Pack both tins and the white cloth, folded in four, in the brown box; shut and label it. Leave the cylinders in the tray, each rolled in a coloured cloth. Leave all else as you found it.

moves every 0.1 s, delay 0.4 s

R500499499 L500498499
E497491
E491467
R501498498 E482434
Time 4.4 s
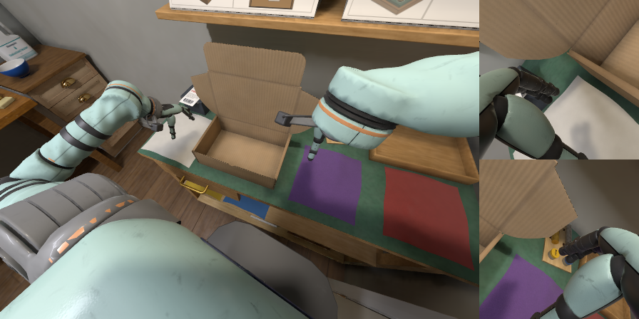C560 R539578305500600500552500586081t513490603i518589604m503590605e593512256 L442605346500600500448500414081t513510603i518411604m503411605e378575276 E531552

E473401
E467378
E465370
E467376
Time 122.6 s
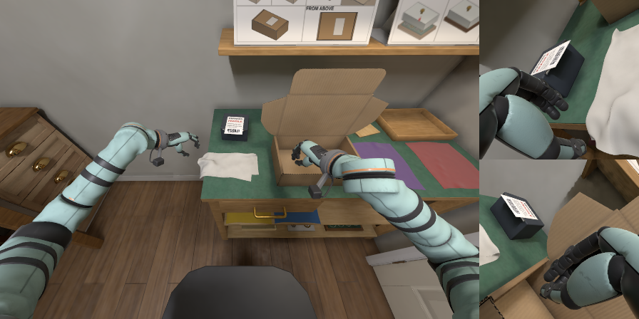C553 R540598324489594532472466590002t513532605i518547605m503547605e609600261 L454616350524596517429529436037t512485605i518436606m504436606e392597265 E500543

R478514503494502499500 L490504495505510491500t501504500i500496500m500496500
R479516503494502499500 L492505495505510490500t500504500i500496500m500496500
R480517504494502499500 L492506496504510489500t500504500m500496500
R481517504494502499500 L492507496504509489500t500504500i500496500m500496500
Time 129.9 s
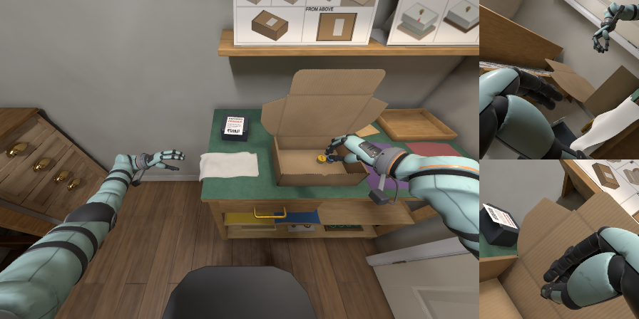C553 R566587321478587544462451578001t512533604i518546605m504547605e626590230 L440629344586550509450587495067t513501605i518421606m503421606e412600279 E500543

hold
hold
R499499499
R498499499
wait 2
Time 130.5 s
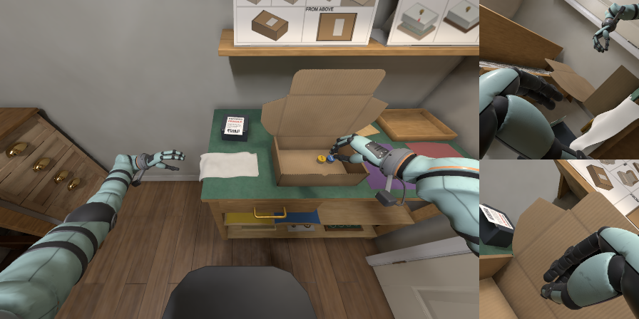C553 R567586321478586545463450578001t512533604i518546605m503547605e626590229 L440629344586550509450587495067t513501605i518421606m503421606e412600279 E500543

hold
L504500499501500499500t500498500
L508502499502499499500t500494500i499503500m500502499
L511504500502498498500t500499500i499500500m500500499e510509498
L514506500502497497500t500495500i500504500m500502499e514509500
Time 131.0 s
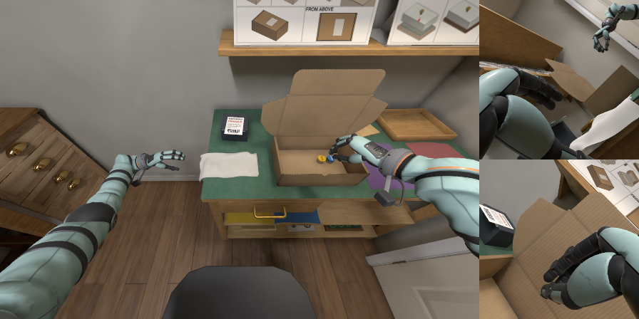C553 R566587321478586545463450578001t512533604i518546605m503547605e626590230 L440629344586550509450587495067t513501605i518421606m503421606e412600279 E500543

L516507501503497497500t500501500i500501500m500500501e515506501
L516507501503497498500m500501501e514504502
L516507501503497498500t500501500e514503502
L515506500503497497500i500501500m500502500e513502503
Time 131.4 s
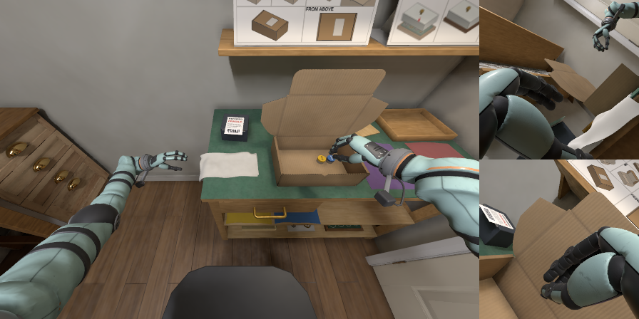C553 R566586320478587545463450578001t512533604i518546605m503547605e626590230 L444631345587548512453588496063t513498605i517422606m503422605e416603278 E500543

L515505500503497497500t500496500m500501499e512501503
L516504501503498498500t500499500e510502502
L517501500t500496500i500502500m500502500e509505499
L516499499500499499500t500501500i500500499m500500501e510507495
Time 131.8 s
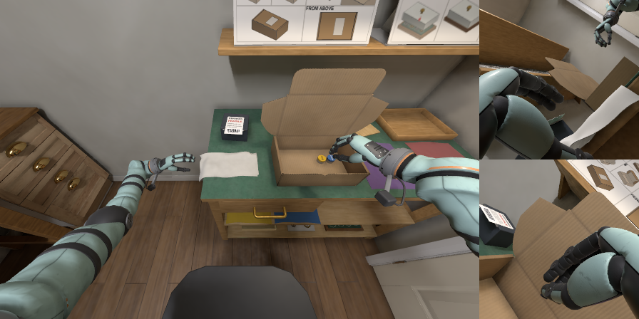C553 R566586320478586545463450578001t512533604i518546605m503547605e626590230 L451635346588543518456590498062t513498605i518423606m503423606e422605279 E500543

L516497499m500500501
L514497499i500499500m500499500
L511497498
L508498498
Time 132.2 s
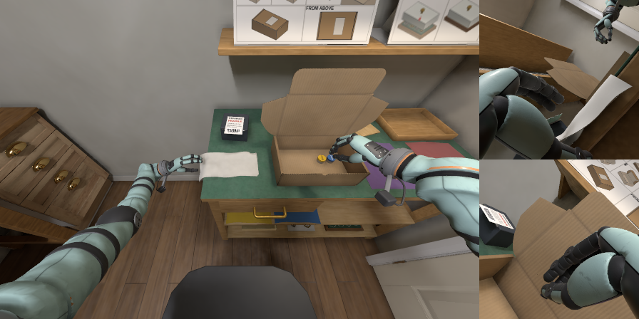C553 R566586320478587545463450578001t512533604i518546605m503547605e626590230 L459637346589540521459591499058t513495605i517425606m503425605e426608277 E500543

L504498499
L500498499501500500500
L499498499
hold
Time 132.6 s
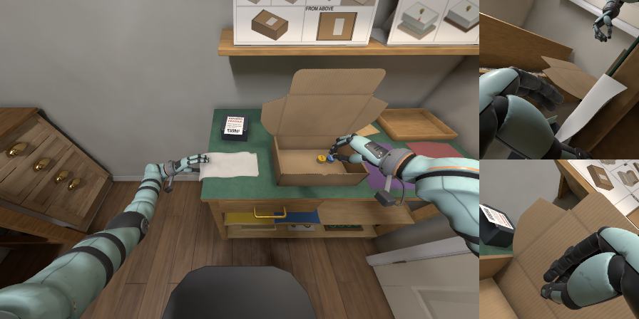C553 R566586321478586545463450578001t512533604i518546605m503547605e626590230 L464636346589540522459591499060t513496605i518424605m503424605e430610276 E500543

Lt500499500i500502500m500503500
L499498499t500498500m500501500
L498498499t500491500i500506500m500503500
L497497499t500497500i500504500m500504500
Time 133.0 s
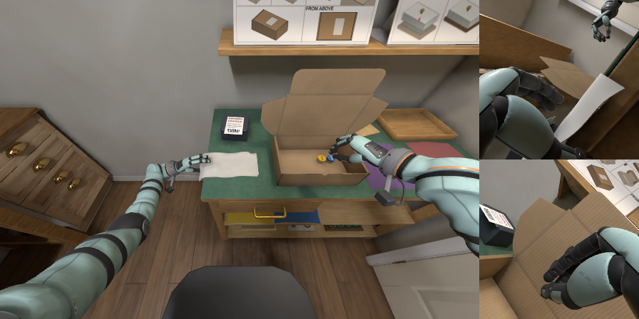C553 R566586321478586545463450578001t512533604i518546605m504547605e626590230 L465636347589540522459591499059t513496605i518424605m503424605e430610276 E500543

Lt500497500i500504500m500505500
L498498498t500498500i500504500m500505500
Li500502500m500501500
L498498499t501490499i500507499m500502499
L498498499t500497500i500504500m500505500
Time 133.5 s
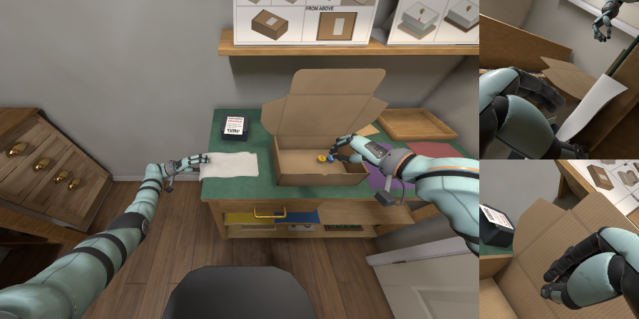C553 R566586321478586545463450578001t512533604i518546605m503547605e626590230 L464636347589540522459591499050t513492605i517429605m504429605e429610276 E500543

L498498499t500496500i500505500
L498498498t499497500i500504500m500505500
Lt500496500i500505500m500505500
L499498499t500496500i500505500m500505500
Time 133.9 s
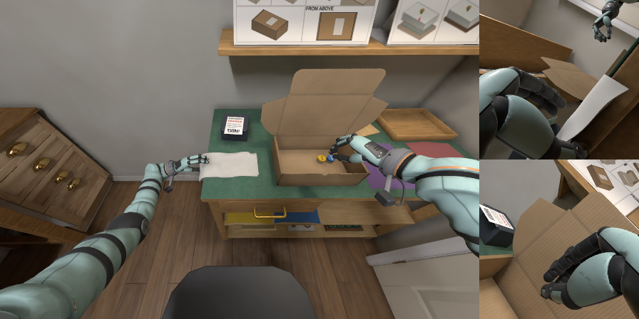C553 R566586321478586545463450578001t512533604i518546605m503547605e626590230 L463636347589540522459591499039t513485604i517435605m504432605e429610276 E500543

L498498499t500496500i500504500m500505500
Lt500496500i500505500m500505500
L498498498t500495500i500505500m500505500
L498497499t500495500i500505500m500505500
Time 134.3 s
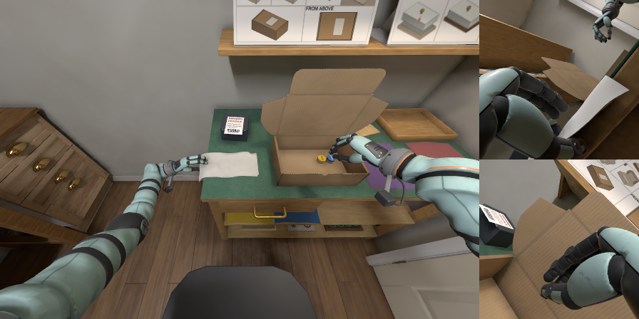C553 R566586321478586545463450578001t512533604i518546605m503547605e626590230 L463636347589540522459591499031t513483605i517440605m504438605e429610276 E500543

L498497499t500495500i500505500m500505500
L498498499t500495500i500505500m500505500
L498498499t500495500i500505500m500505500
L498498499t500495500i500505500m500505500
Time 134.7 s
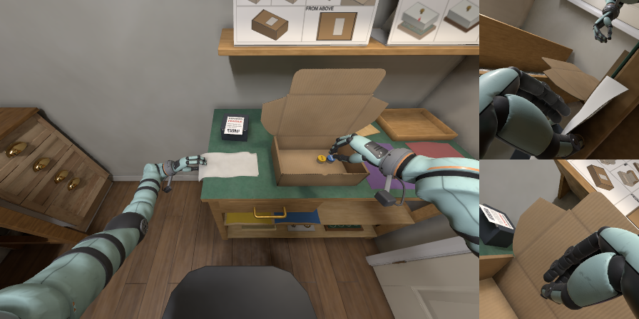C553 R566586321478586545463450578001t512533604i518546605m503547605e626590230 L462635347589540522459591499020t513478605i517446605m504444605e428610276 E500543

L498498498t500495500i500505500m500505500
Lt500495500i500505500m500505500
L499498499t500495500i500506500m500505500
Lt500494500i500506500m500505500
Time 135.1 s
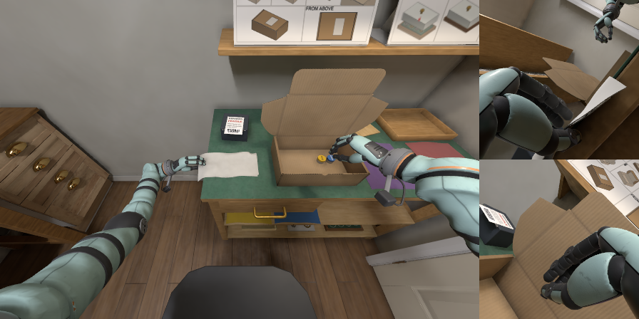C553 R566586321478586545463450578001t512533604i518546605m503547605e626590230 L462635347589540522459591499009t513472605i517451605m504450605e428609276 E500543

Lt500494500i500507499m500506500
Lt500492499m500506499
Lt500492498i500504499m500502499
Lt501483494i499510496m500506496
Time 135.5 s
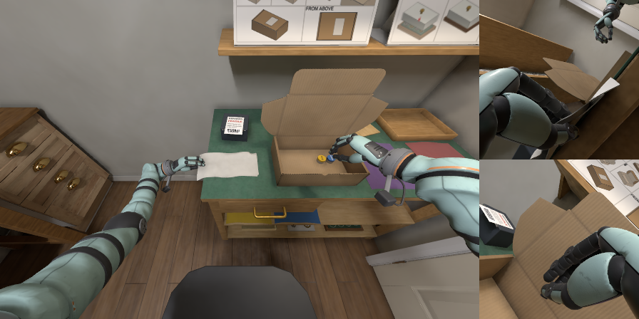C553 R566586321478586545463450578001t512533604i518546605m503547605e626590230 L461635347589540522459591499001t513468605i518455606m504455606e428609276 E500543

Lt502475490i498515493m501509495
Lt502472488i498518492m501510495
hold
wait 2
L501495499500500503500
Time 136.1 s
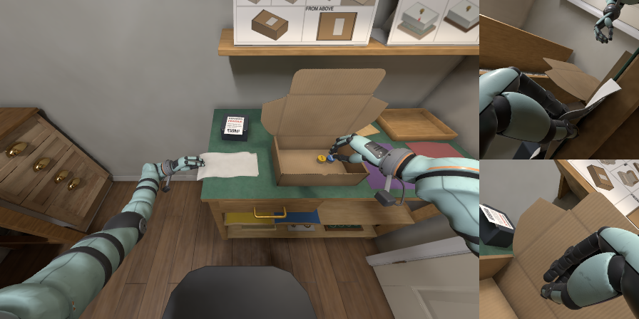C553 R566586321478586545463450578001t512533604i518546605m503547605e626590230 L461635347589540522459591499000t513467606i519456606m504457606e428609276 E500543

L503491499500500507500
L506487498499500510500
R500498498 L507484498499500512500
L507483498500500513500
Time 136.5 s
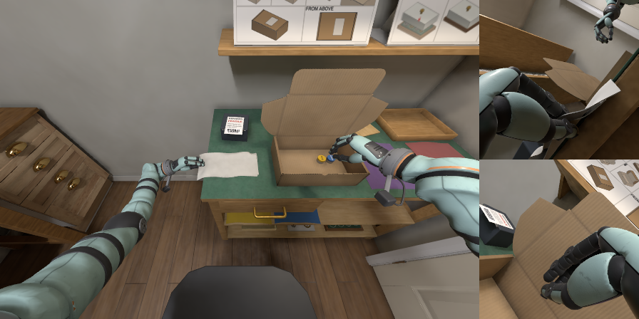C553 R566586321478587545463450578001t512533604i518546605m503547605e626590230 L461635347588541522458591499000t513467606i517456606m505457606e428610275 E500543

L507483498501500513500
L506482499500500512500
L506482499500500512500
L506482498500500513500
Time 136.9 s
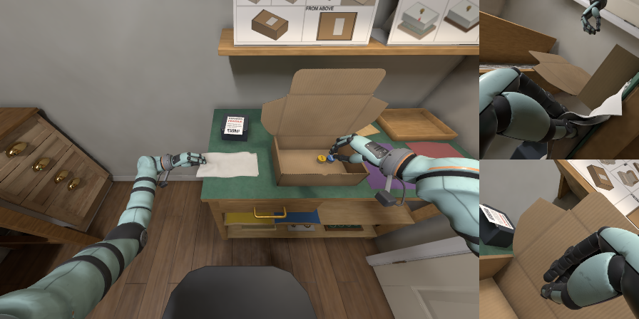C553 R567586320478586545463450578001t512533604i518546605m504547605e626590230 L464629346579557522442581499000t513467606i517456606m505457606e428615269 E500543

L506482498500500513500
L506482499500500512500
L506482499500501512500
L506482499500501513500
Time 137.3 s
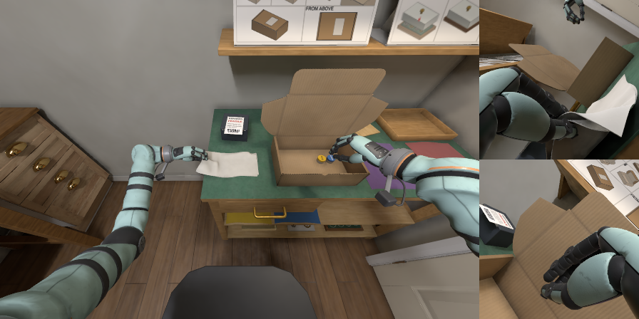C553 R567586320478587545463450578001t512533604i518546605m503547605e626590230 L467623346566572522426568499000t513466606i517456606m505457606e426615268 E500543

L506482498500500513500
L506481498500500512500
L506480498500500511500
L505478499500500510500
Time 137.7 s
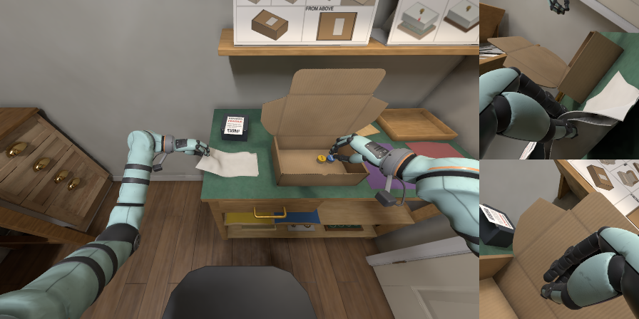C553 R567586320478586545463450578001t512533604i518546605m503547605e626590230 L469616346550584521414552499000t513466606i517456606m505457607e423612271 E500543

L505476499499500509500
L505474498500500508500e496484516
L504474498500501508500e497483516
L504473498500501508500e497480517
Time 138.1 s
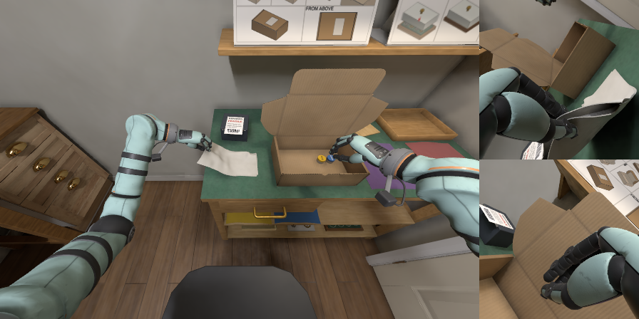C553 R567586320478586545463450578001t512533604i518546605m504547605e626590230 L471608346534591522407535498000t512466606i517456606m505457607e420607276 E500543

L505473498500500507500
L505474498500500507500
L504473499500500508500
L504473499500500508500
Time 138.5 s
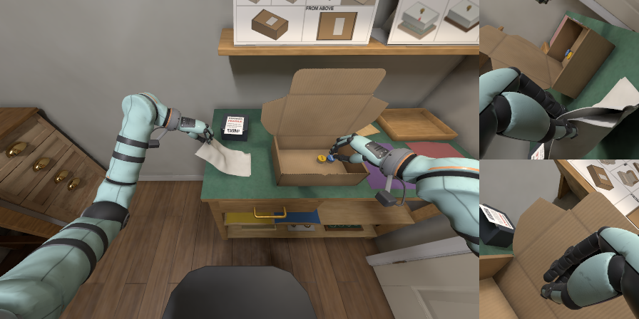C553 R567586320478586545463450578001t512533604i518546605m503547605e626590229 L473597345522595521403523499000t512466606i517456606m505457607e418599283 E500543

L504474498500500507500
L504475498500500506500
L504477498500500506500
L503482499500500505500e504482510
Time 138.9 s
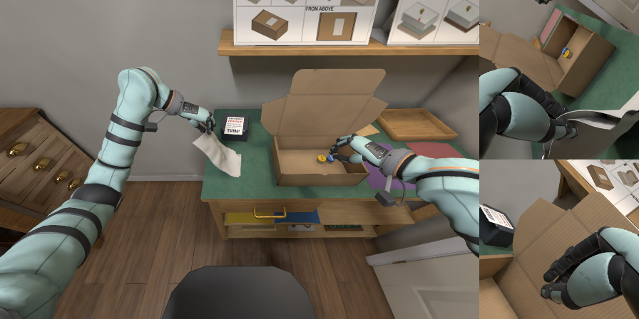C553 R567586320478586545463450578001t512533604i518546605m503547605e626590229 L475586345510597521401511499000t512466606i517456606m505457607e416588290 E500543

L501487499500500504500e505488507
L500493499
hold
hold
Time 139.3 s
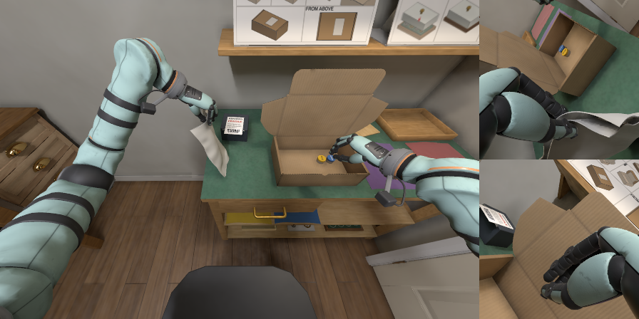C553 R567586320478586545463450578001t512533604i518546605m503547605e626590229 L477577345501598521400502498000t512466606i517456606m505457607e416578295 E500543

hold
hold
hold
hold
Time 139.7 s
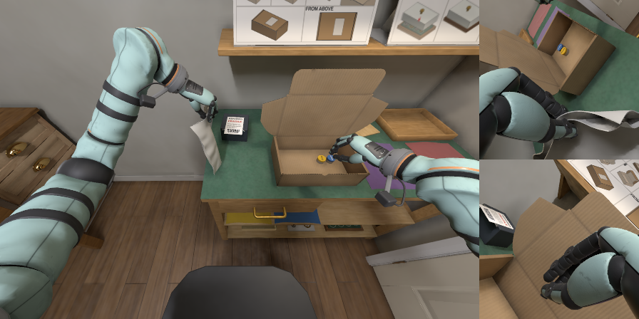C553 R567586320478586545463450578001t512533604i518546605m504547605e626590229 L477575345499598521400500498000t512466606i517456606m505457607e416577296 E500543

hold
hold
hold
hold
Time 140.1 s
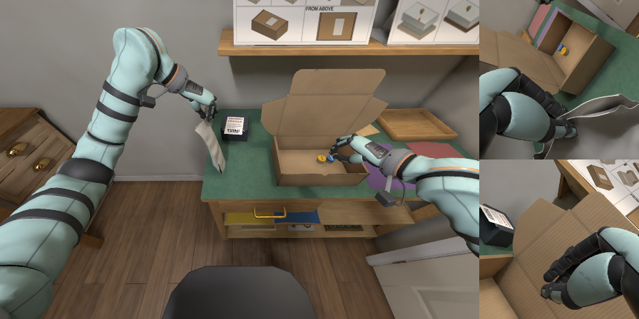C553 R567586320478586545463450578001t512533604i518546605m503547605e626590229 L477575345499598521400500498000t512466606i517456606m505457607e416577296 E500543

hold
hold
hold
hold
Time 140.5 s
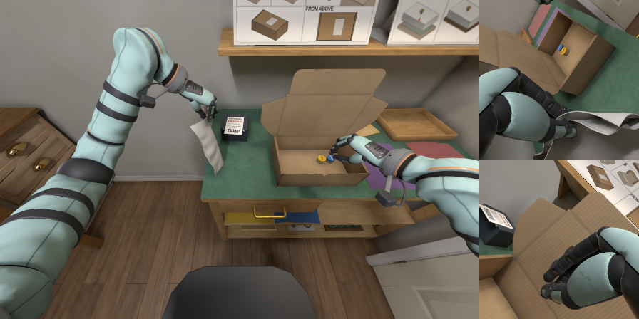C553 R567586320478586545463450578001t512533604i518546605m503547605e626590229 L477575345500598521400500498000t512466606i517456606m505457607e416577296 E500543

hold
hold
hold
hold
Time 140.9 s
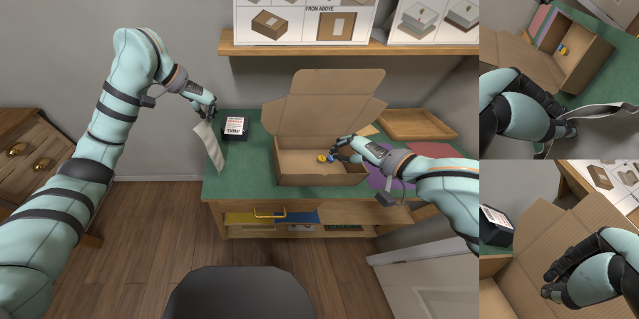C553 R567586320478586545463450578001t512533604i518546605m503547605e626590229 L477575345500598521400500498000t512466606i517456606m505457607e416577296 E500543

hold
hold
hold
hold
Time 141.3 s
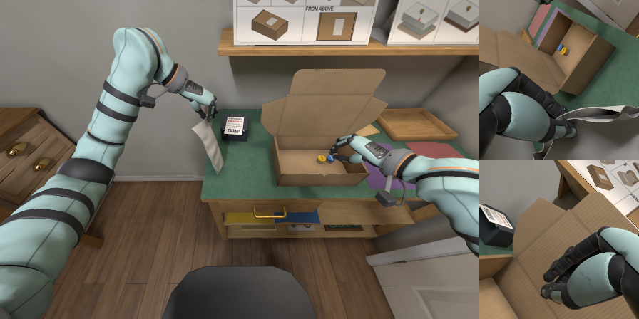C553 R567586320478586545463450578001t512533604i518546605m503547605e626590229 L477575345500598521400500498000t512466606i517456606m505457607e416577296 E500543

hold
B500495500
B500485500
B500474500
B500463501
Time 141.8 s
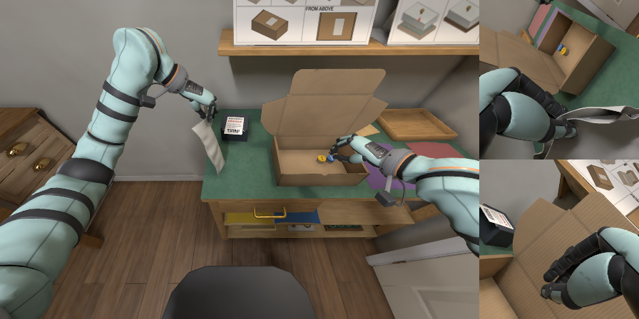C553 R567586320478586545463450578001t512533604i518546605m503547605e626590229 L477575345500598521400500498000t512466606i517456606m505457607e416577296 E500543

B500453501
B501446501
B501440501
B500437501
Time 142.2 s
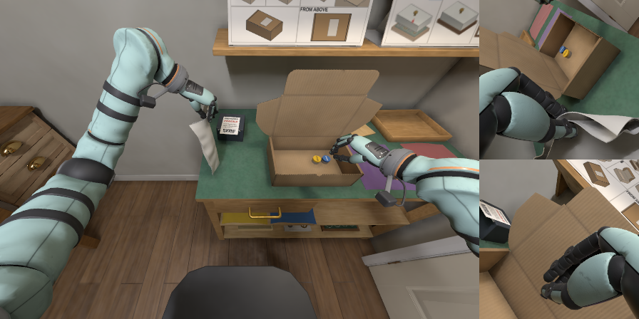C553 R567586320479587545462450578001t512533604i518546605m503547605e628590229 L478575345500598521400500498000t512466606i517456606m505457607e419577296 E500543

B500437501
B501438501
B501442501
L498499499 B500448501
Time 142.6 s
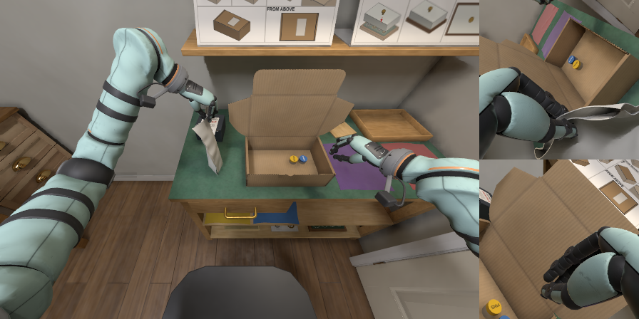C553 R567587320478587545463450578001t512533604i518546605m503547605e626590229 L477575345500598521400500498000t512466606i517456606m505457607e417577296 E500543

B500456501
B500467501
B500478500
B500490500
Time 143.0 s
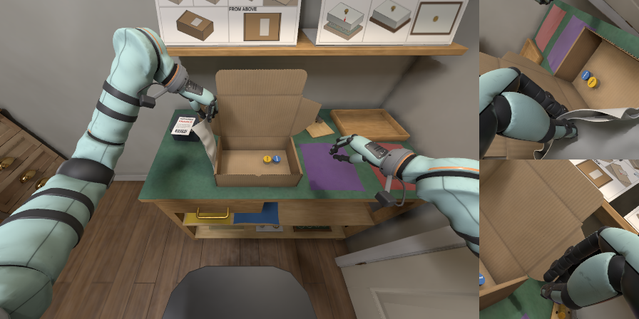C553 R566587320478586545463450578001t512533604i518546605m503547605e625590229 L477575345499598521400499498000t512466606i517456606m505457607e415577296 E500543

hold
hold
hold
hold
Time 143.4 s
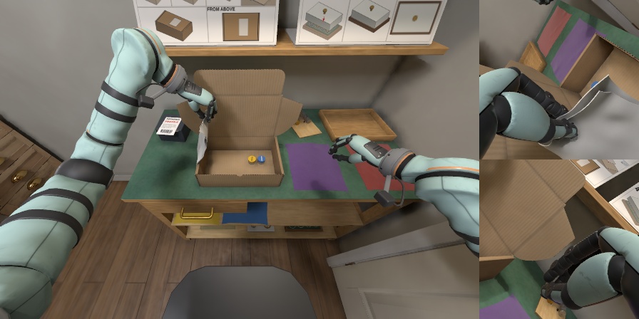C553 R565587320478586545463450578001t512533604i518546605m503547605e624590230 L476575345499598521400499498000t512466606i517456606m505457607e414577296 E500543

hold
hold
hold
hold
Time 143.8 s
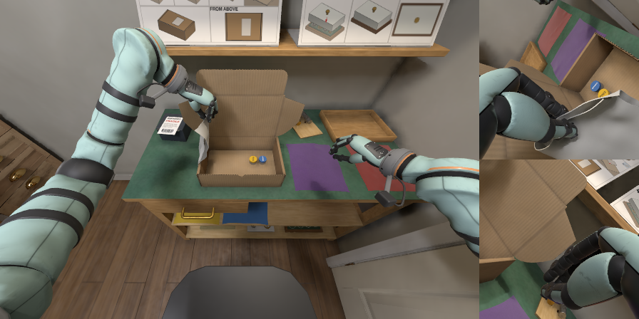C553 R567586320478587545463450578001t512533604i518546605m503547605e627590229 L477575345500598521400500498000t512466606i517456606m505457607e417577296 E500543

hold
hold
hold
hold
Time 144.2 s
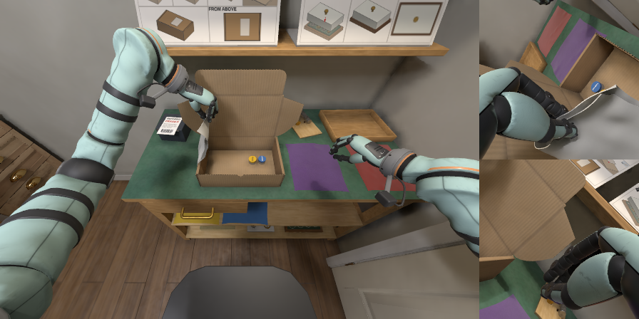C553 R567586320478586545463450578001t512533604i518546605m503547605e626590229 L477575345500598521400500498000t512466606i517456606m505457607e416577296 E500543

hold
hold
L503501498
L508503498500500501500
L512505498
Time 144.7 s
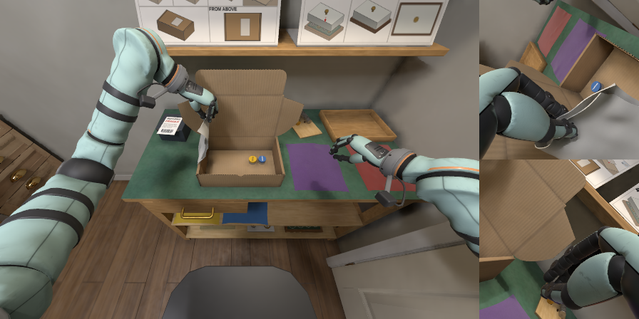C553 R567586320478586545463450578001t512533604i518546605m503547605e626590229 L477575345499598521400500498000t512466606i517456606m505457607e416577296 E500543

L515507497500500501500
L516508496500501502500
L516508496
L516508497501500502500
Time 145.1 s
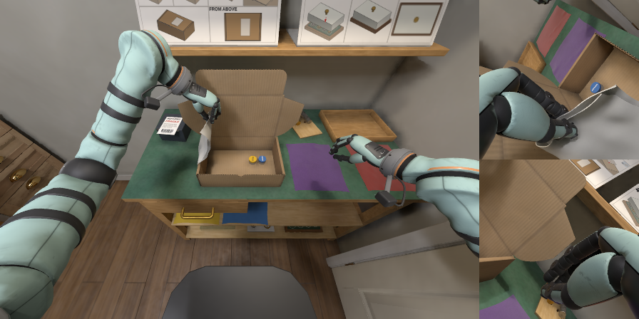C553 R567586320478586545463450578001t512533604i518546605m503547605e626590229 L480577345499598521400499498000t512466606i517456606m505457607e419578297 E500543

L516508497
L515509497500500502500
L515509498500500503500e516505501
L515510498500500503500
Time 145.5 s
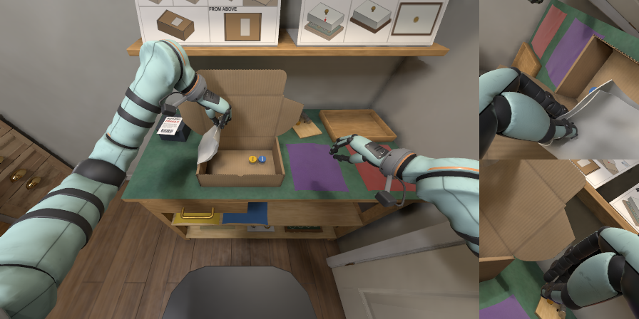C553 R567586320478587545463450578001t512533604i518546605m503547605e626590229 L488581344496598521400496499000t512466606i517456606m505457607e423579297 E500543

L515510498500500503500
L514510498500500503500
L513510499501500504500
L514510498501500504500
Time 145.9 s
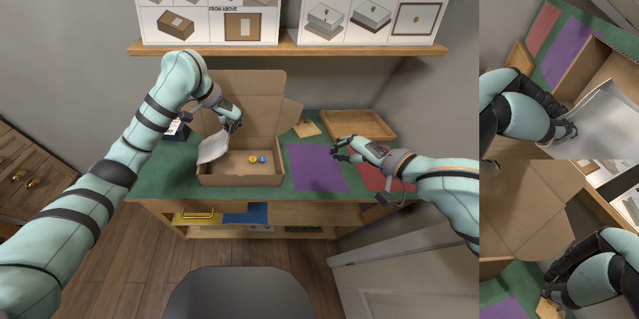C553 R567587320478586545463450578001t512533604i518546605m503547605e626590229 L495586343492598521400492499000t512466606i517456606m505457607e429581298 E500543

L514511498500500504500
L513512499500500503500
L512512499500500503500
L511513498500500504500
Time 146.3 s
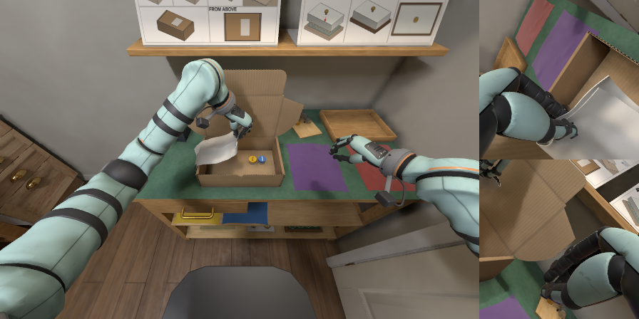C553 R567587320478587545463450578001t512533604i518546605m503547605e626590229 L501592343486597521401486499000t512466606i517456606m505457607e435582298 E500543

L510514498501500504500
L509513499501500503500
L508512499500500503500
L507509499500500503500
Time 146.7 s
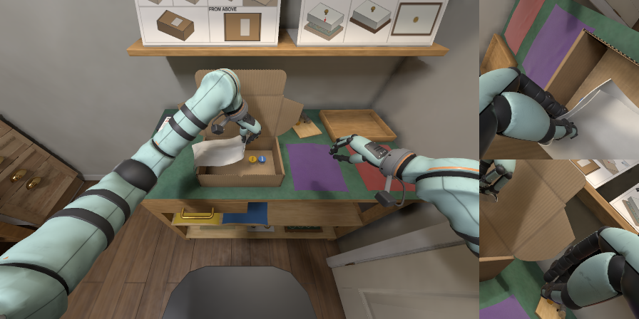C553 R566587320478587545463450578001t512533604i518546605m503547605e626590229 L507598343480596520402480499000t512466606i517456606m505457607e440582298 E500543

L504505499
L501501498
L499500498
hold
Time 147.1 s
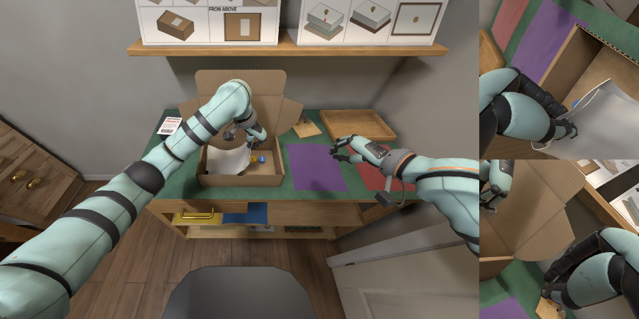C553 R566587320478587545463450578001t512533604i518546605m503547605e626590229 L511604343475595520403475499000t512466606i517456606m505457607e444583298 E500543

L499498499
hold
hold
hold
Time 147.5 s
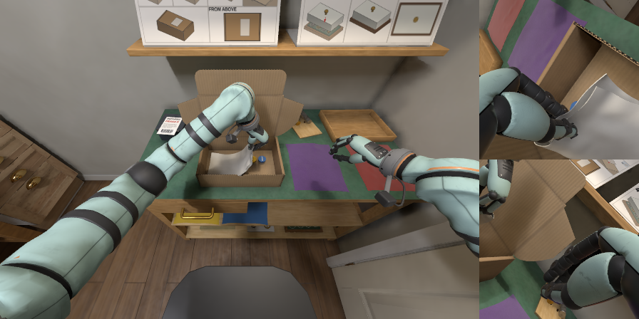C553 R566587320478586545463450578001t512533604i518546605m503547605e626590230 L511605343475595521403475499000t512466606i517456606m505457607e445584298 E500543

L503499499e501495503
L506500499e503493504
L506501499500500499500e502495502
L503502499500500497500e498498501
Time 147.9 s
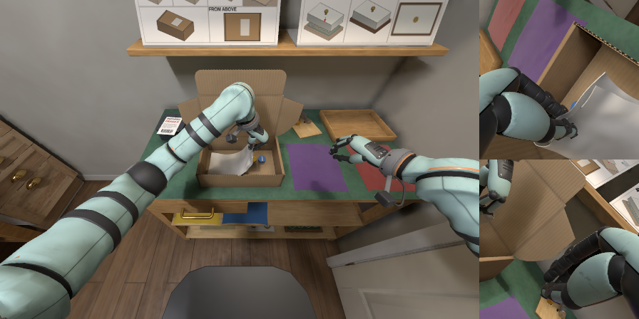C553 R566587320478586545463450578001t512533604i518546605m503547605e626590229 L511605343475595521403475499000t512466606i517456606m505457607e445584298 E500543

L494502500500500495500
L485502500500500493500
L481502501500500492500
L481502501500500492500
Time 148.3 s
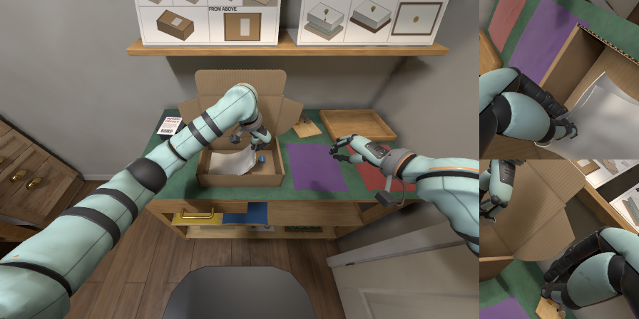C553 R566587320478586545463450578001t512533604i518546605m503547605e626590229 L514606343476595520403476499000t512466606i517456606m505457607e444582299 E500543

L482502500500500492500
L482503500500500492500
L482504501500500492500
L482505501500500492500
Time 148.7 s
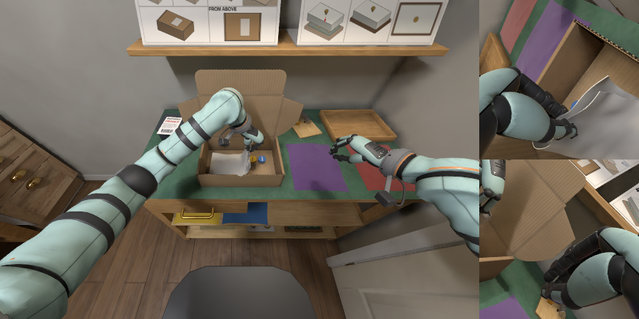C553 R566586320478586545463450578001t512533604i518546605m503547605e626590229 L508607344487597521401487499000t512466606i517456606m505457607e436587296 E500543

L482506501500500493500
L483506500500500493500
L484506500500500494500
L484507500500500496500
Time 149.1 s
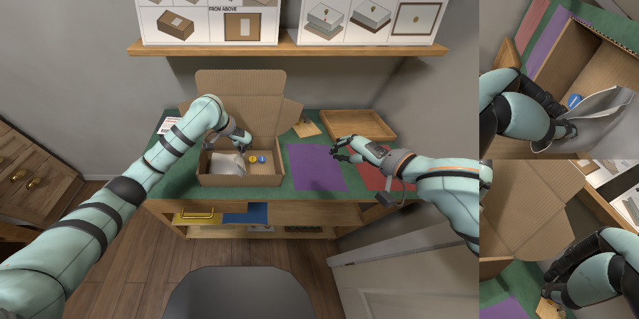C553 R566586320478586545463450578001t512533604i518546605m503547605e626590229 L500610344500598521400500499000t512466606i517456606m505457607e429593291 E500543

L486509500
L486509500
L486510500
L487510499e497507493
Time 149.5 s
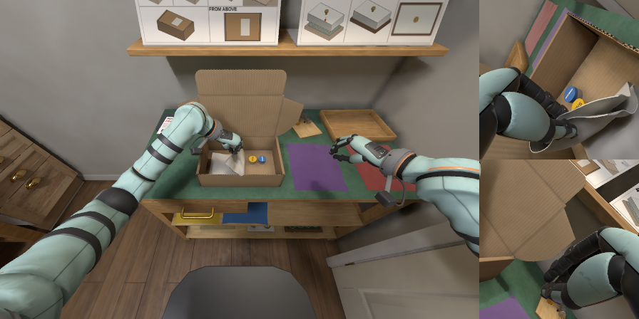C553 R567586320478586545463450578001t512533604i518546605m503547605e626590229 L494613345508598521400508499000t512466606i517456606m505457607e423598286 E500543

L488511499500500502500
L489511500500500503500
L489512499500500505500
L490512499500500506500
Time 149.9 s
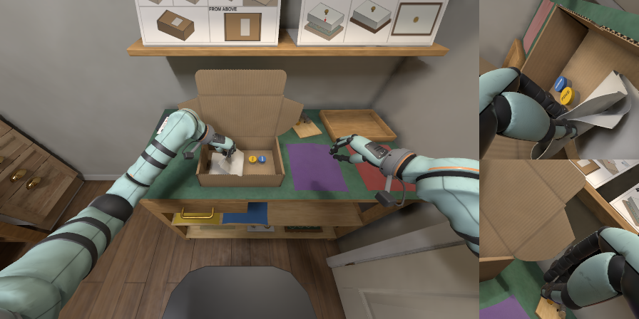C553 R567586320478586545463450578001t512533604i518546605m503547605e626590229 L488618345508598521400509499000t512466606i517456606m505457607e421600283 E500543

L492511499501500506500
L493510499501500505500
L494508499500500504500
L495505499500500503500
